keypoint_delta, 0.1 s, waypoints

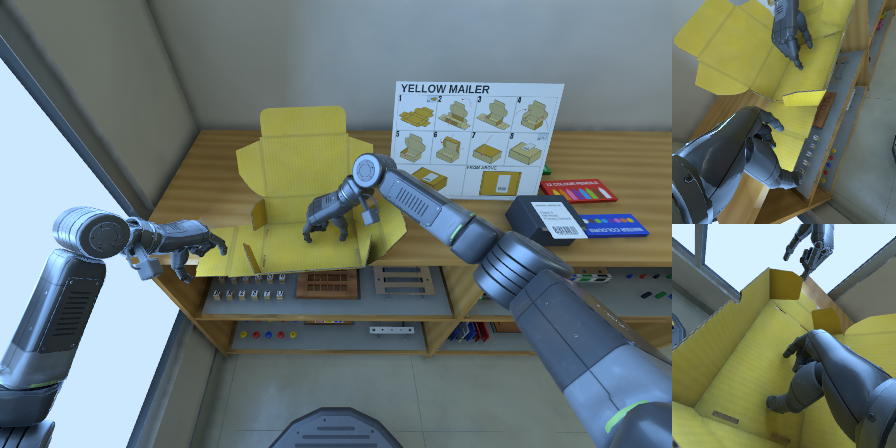R -28 555 438, -2 100 1, -100 -2 -5, 46, tips 14 3 124, 15 85 126, 6 44 72, -10 41 64, -21 40 58. L -278 517 339, 0 100 0, -62 0 -79, 49, tips 15 -3 124, 15 -91 126, 6 -44 74, -9 -40 66, -21 -39 59. Base. Head 0 47. Camera 572, 0 75 66, 100 0 0

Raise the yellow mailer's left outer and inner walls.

R498509499509499498500501499t502502500i500504500m500500499r500500500l500500499 L482505494501499492495500507t500501500i500500500m500500500r500500499l500500500 B500500500 E501498
